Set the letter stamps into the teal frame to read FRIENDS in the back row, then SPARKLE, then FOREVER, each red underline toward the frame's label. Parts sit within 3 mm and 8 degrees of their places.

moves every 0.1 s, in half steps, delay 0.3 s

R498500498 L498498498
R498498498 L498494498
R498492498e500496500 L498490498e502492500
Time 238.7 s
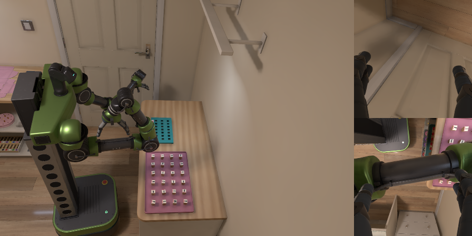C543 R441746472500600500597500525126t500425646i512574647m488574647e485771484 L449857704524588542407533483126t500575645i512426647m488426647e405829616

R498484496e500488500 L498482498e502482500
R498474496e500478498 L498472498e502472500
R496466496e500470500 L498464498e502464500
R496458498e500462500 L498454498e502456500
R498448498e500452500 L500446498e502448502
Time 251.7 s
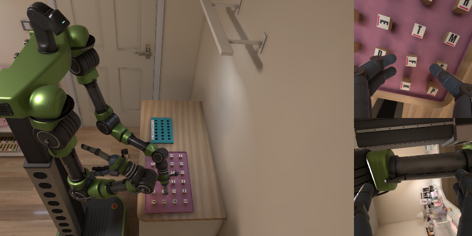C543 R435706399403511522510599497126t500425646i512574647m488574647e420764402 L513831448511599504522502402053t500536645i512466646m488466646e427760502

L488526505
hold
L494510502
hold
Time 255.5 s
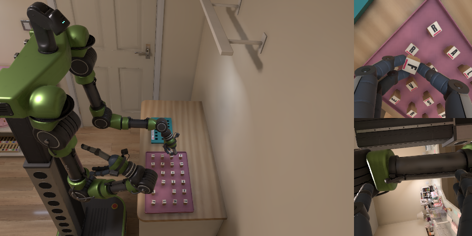C543 R435706399403511522510599497126t500425646i512574647m488574647e420764402 L520828515509599511575501434011t500514644i512482646m488488645e416763515

L494498651502460500500
L492500649502460500500t500492497i500515495
L490498651502460500500
L486500649502460500500
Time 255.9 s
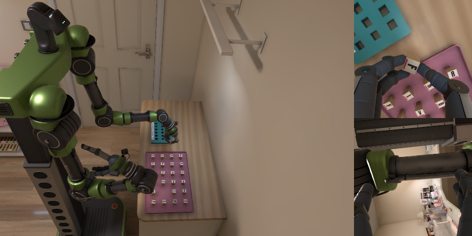C543 R435706399403511522510599497126t500425646i512574647m488574647e420764402 L520828539507599513588500452011t500514644i512482646m488488645e418763519

L486498651502462500500
L482498649502462502500
L482496649502462502500
L480502647500462502500
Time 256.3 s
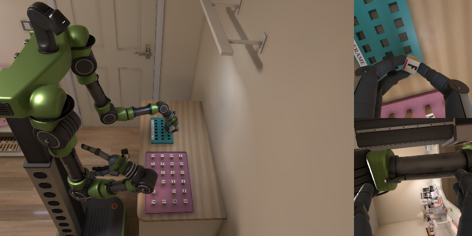C543 R435706399403511522510599497126t500425646i512574647m488574647e420764402 L519829563503599514596500473011t500514644i512482647m488489645e422761524

L478514645498462504500
L479530621498470504500
L484542579498480504500
L490540541
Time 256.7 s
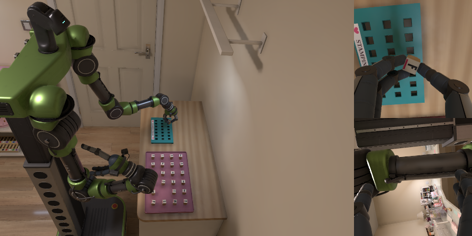C543 R435706399403511522510599497126t500425646i512574647m488574647e420764402 L516829587499599514600501494011t500514644i512482647m488489645e429759533

L495526514500496502500
hold
hold
Li500515494
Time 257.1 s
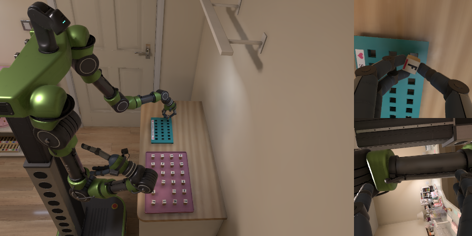C543 R436706399403511522510599497126t500425646i512574647m488574647e420764402 L514835603495599512600504507011t500514644i512482647m488489645e435754542

hold
hold
hold
L500498498
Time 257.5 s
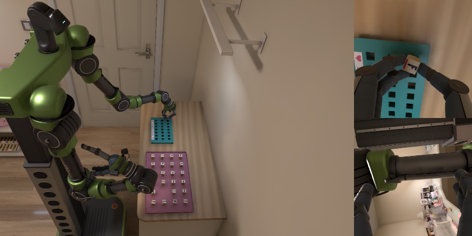C543 R435706399403511522510599497126t500425646i512574647m488574647e420764402 L514836604495599512600504508011t500514644i512482647m488489645e436753543

L500498496
hold
hold
L498498498
hold
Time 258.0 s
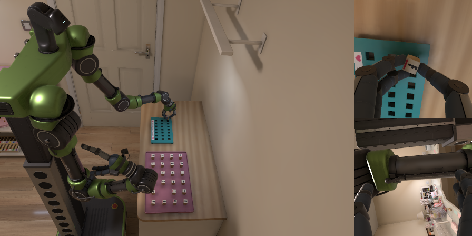C543 R435706399403511522510599497126t500425646i512574647m488574647e420764402 L514836604495599512600504508011t500514644i512482646m488489645e436753543

Li500516493m500500501
L498498498500498500500
L500498498498490502500
L502498498498480504500
L504498498496472504500
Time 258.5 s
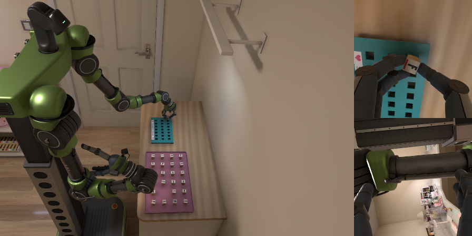C543 R435706399403511522510599497126t500425646i512574647m488574647e420764402 L514836603495599512600504508011t500514644i512482646m488488645e436753543

L504498496496468504500
L504498496496466506500
L504496496496468506500
L502496498498476504500
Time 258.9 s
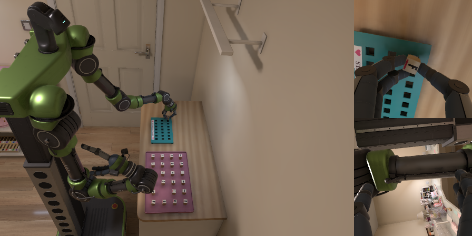C543 R435706399403511522510599497126t500425646i512574647m488574647e420764402 L514837603492599510598506519012t500514644i512483646m488488646e437753543

L502498498
L500504498
L498508498t500492497i500515494m500501499
L498512498
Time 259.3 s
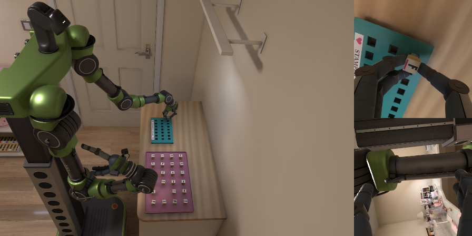C543 R436706399403511522510599497126t500425646i512574647m488574647e420764402 L515836603487599506594510534012t500514644i512483646m488488646e440751544

L498512498
L498512498
L498514498
L498514498
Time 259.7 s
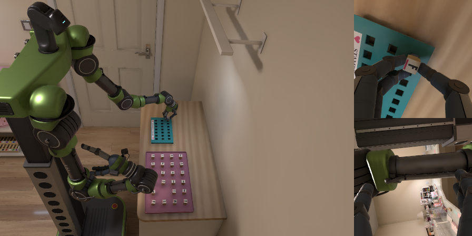C543 R435706399403511522510599497126t500425646i512574647m488574647e420764402 L515838603487599506593510535012t500514644i512483646m488489645e441751544

L498512500
L498514498
L498514500
L498512498
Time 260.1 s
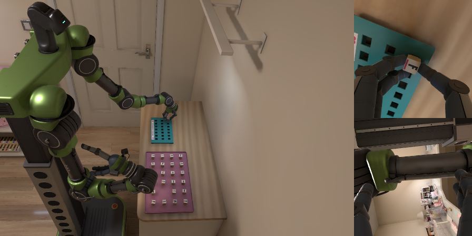C543 R435706399403511522510599497126t500425646i512574647m488574647e420764402 L515840603487599506593510535012t500515644i512483646m488489645e442750545

hold
hold
hold
Lt500493498i500513495
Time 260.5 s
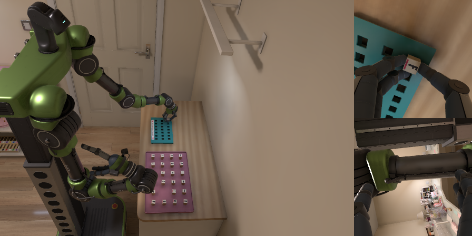C543 R435706399403511522510599497126t500425646i512574647m488574647e420764402 L515843603487599506593510535012t500515644i512483646m488489645e443749546

L498498498t500497499i500506498
L498494498t500501500i500499500m500499500
L496486498t500502500i500498500m500498500
L496470498502500498500t500503500i500497500m500496500
L498454494502502494500t500504500i500496500m500495500
L503444480505506482500t500511500i500490500m500487501
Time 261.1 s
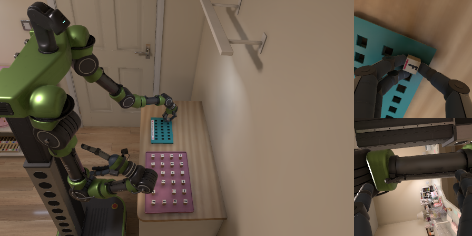C543 R435706399403511522510599497126t500425646i512574647m488574647e420764402 L515843603487599506593510535013t500515645i512482646m488489645e443749546

L508446461508512469500t500517500i500485500m500481501
L513458443512516459500t500515501i500489500m500483501
L516470429512518455500i500493500
L519482415509516451500
